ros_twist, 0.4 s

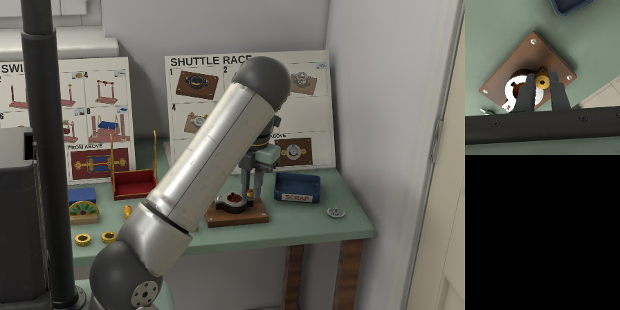R 365 452 60, 0 0 -100, 77 -64 0, 18. Camera -40 -990 995, 21 85 -49, 98 -22 4

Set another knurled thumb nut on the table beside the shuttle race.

twist: {linear: {x: 0.000, y: 0.000, z: 0.000}, angular: {x: 0.00, y: 0.00, z: -0.33}}
gripper: {position: 0.028}
